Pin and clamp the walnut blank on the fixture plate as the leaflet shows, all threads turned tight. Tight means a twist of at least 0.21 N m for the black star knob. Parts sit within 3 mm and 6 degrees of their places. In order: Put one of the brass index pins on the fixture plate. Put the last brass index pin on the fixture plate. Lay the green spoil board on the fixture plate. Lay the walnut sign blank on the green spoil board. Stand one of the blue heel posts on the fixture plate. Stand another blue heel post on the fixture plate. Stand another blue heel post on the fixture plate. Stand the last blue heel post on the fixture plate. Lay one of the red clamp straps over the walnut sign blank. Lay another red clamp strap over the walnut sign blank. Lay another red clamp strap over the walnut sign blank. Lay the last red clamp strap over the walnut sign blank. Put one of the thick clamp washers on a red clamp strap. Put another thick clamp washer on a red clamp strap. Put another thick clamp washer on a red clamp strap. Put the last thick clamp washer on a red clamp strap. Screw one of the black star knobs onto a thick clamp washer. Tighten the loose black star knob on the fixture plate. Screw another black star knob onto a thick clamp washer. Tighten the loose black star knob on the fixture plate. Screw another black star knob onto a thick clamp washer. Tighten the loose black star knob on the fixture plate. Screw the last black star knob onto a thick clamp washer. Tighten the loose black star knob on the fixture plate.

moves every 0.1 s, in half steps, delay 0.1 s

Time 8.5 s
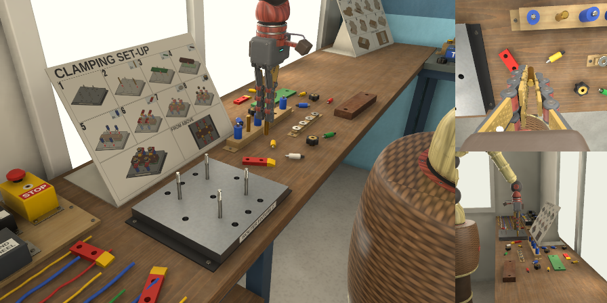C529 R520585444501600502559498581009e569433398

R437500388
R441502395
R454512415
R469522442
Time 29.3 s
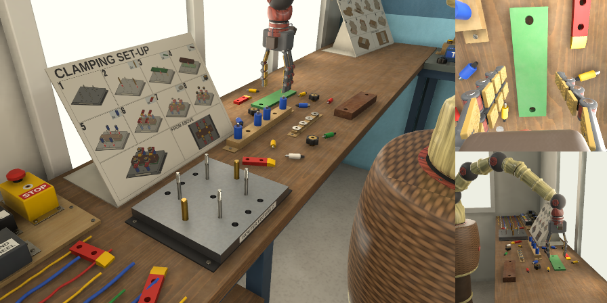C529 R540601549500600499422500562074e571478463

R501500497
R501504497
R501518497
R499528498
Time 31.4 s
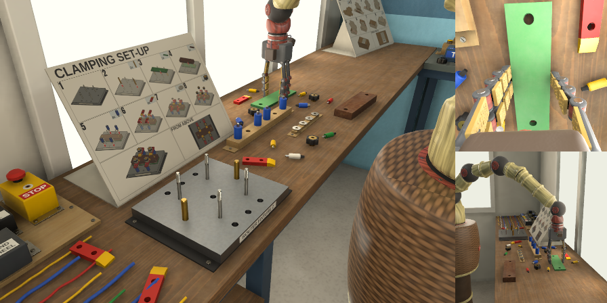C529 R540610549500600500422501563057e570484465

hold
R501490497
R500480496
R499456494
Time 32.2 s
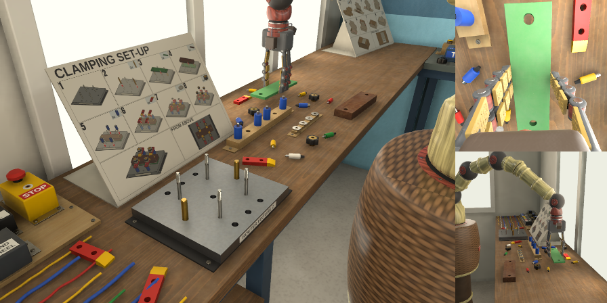C529 R539598546500600500422500563057e570474460

R464436389
R461456377
R460468375
R460480375497498499500
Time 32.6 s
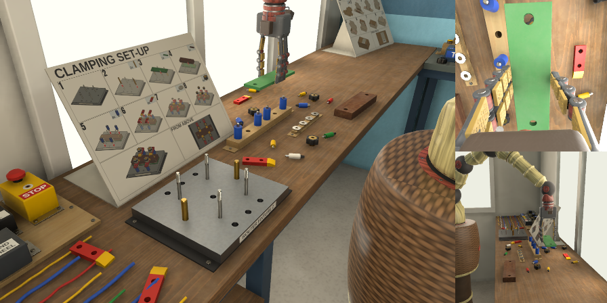C529 R532585524500600501422499562057e569456444

R459486373
R458492372498498501500
R458496370
R459498369496498502500
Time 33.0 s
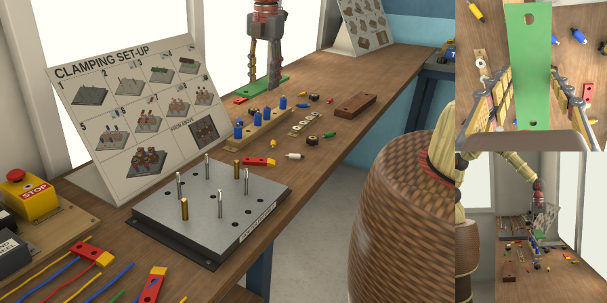C529 R524582498500600501421500562057e567445428

R458496372
R459498373
R459498373498498501500
R458498372
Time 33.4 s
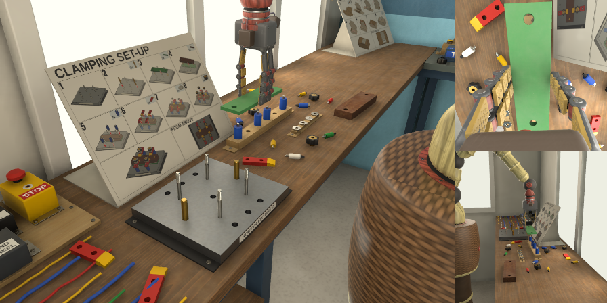C529 R515582471500600501421500561057e566439413

R458498372498498501500
R459498373
R459498373496498502500
R459498373
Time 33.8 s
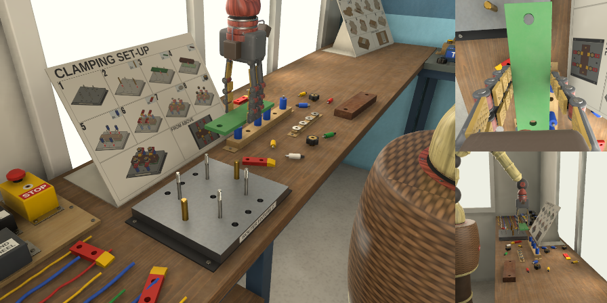C529 R506582440500600501420499560057e564434397

R461498373
R460498375498498501500
R462498379
R466504392496498502500
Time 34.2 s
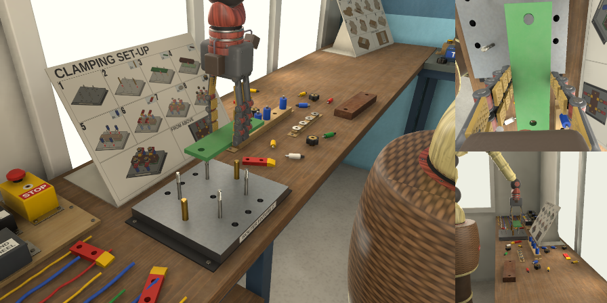C529 R498582414500600502419499559057e562433386

R473512413
R483526448
R493536479
R498530496
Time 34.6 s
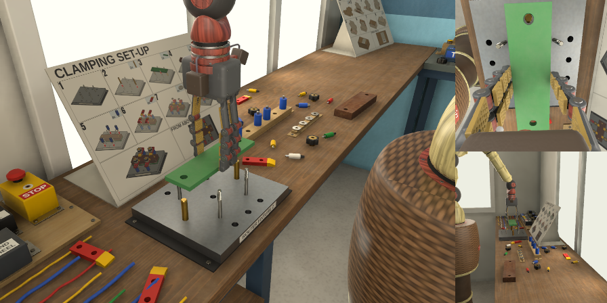C529 R493585398500600501419500558057e559434382

R503516501
R503502501500500500500
R504498498
hold
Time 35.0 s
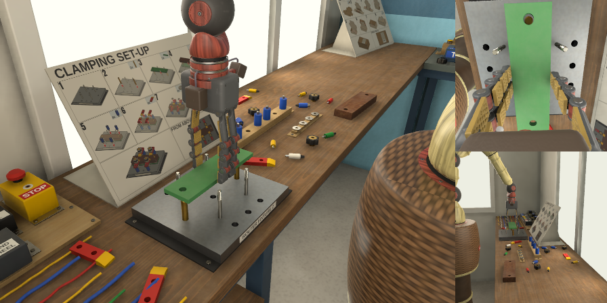C529 R493590398500600500419500558057e555437383

hold
hold
hold
R505496502
R506496504
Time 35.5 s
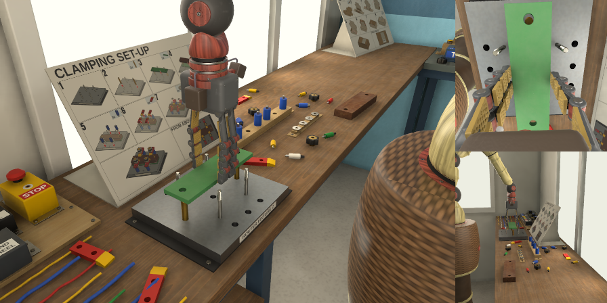C529 R493590398500600500419500558057e555437383

hold
hold
hold
R502498499
R502502499
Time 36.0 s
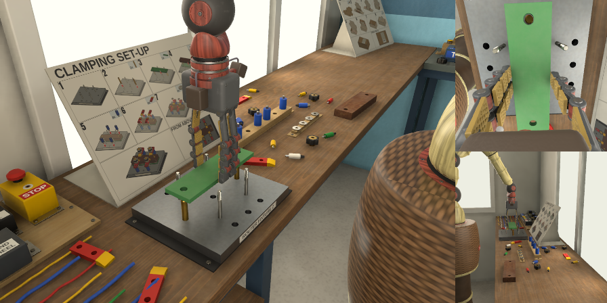C529 R493590398500600500419500558057e555437383

R503506501
R503508501501500497500
R503510501
R502510499500498500500
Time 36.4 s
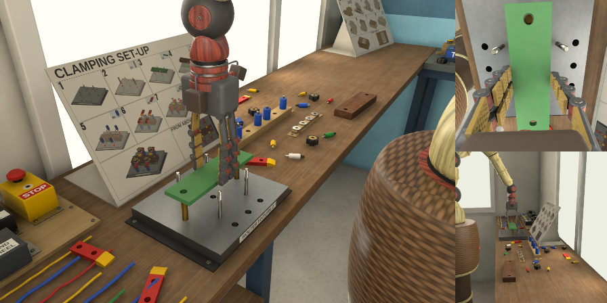C529 R493591399501600500419501558057e554438383

R502508499
R504506500
R503506501
R503508501
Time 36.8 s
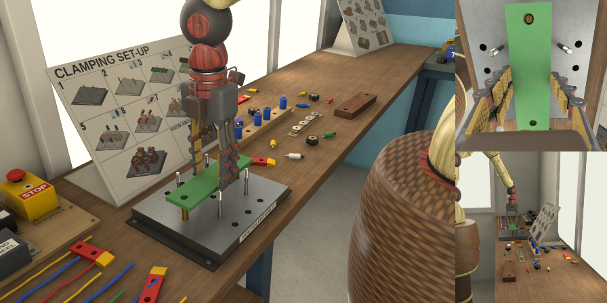C529 R493594398501600500418501558057e552439384

R502508499
R502508499
R503508501
R503508501
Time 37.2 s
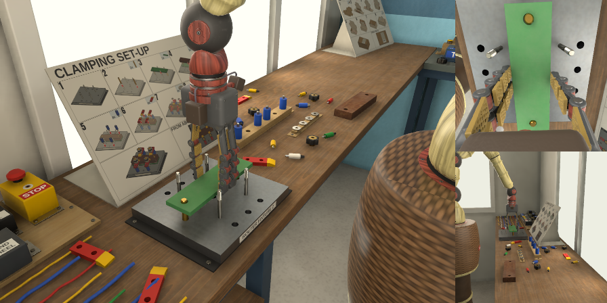C529 R493597398501600500418501558057e550441384

R503508501
R504506500
R504508500
R504508498
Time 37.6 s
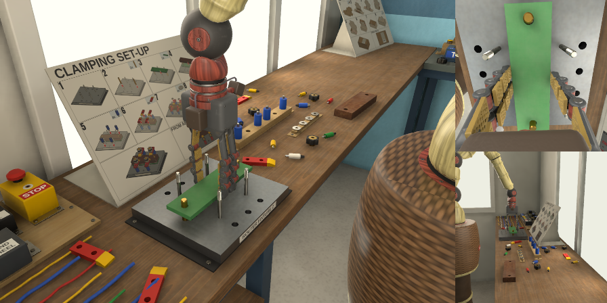C529 R493599399501600500418501558057e548442385

R502508499
R503508501
R504508500
R504508500
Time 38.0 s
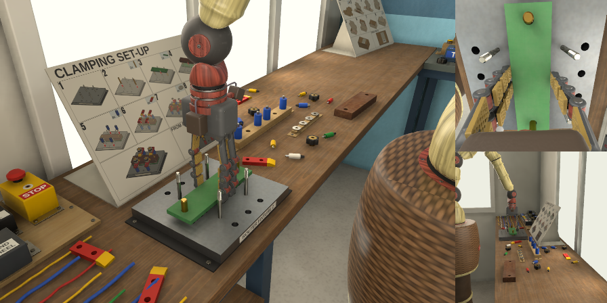C529 R493602398501600500418501558057e547443385

R502508499
R502508499
hold
R503496501
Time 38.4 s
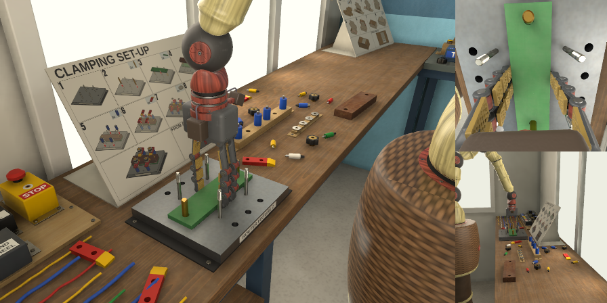C529 R493604398501600500418501558057e545444386

hold
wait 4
R502496499500500500511
hold
hold
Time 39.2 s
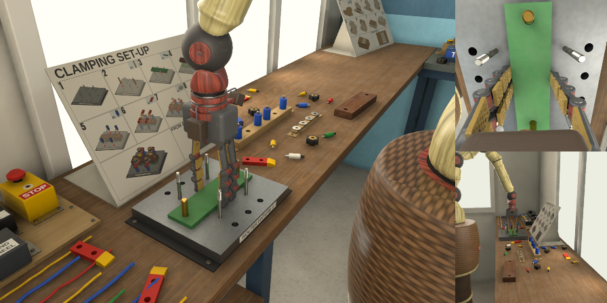C529 R493604398501600500418501558057e545444386

hold
R503498501
hold
hold
R503496501
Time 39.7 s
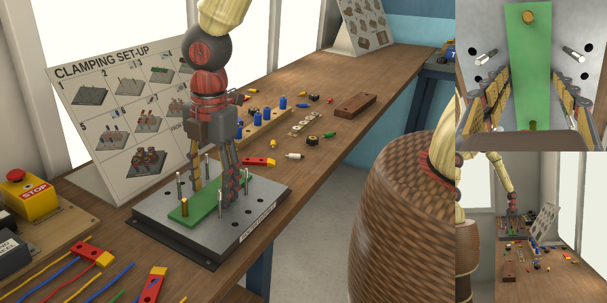C529 R493604399501600500418501558068e545445386

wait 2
R502492499
R502482499
R503462501
R504442500
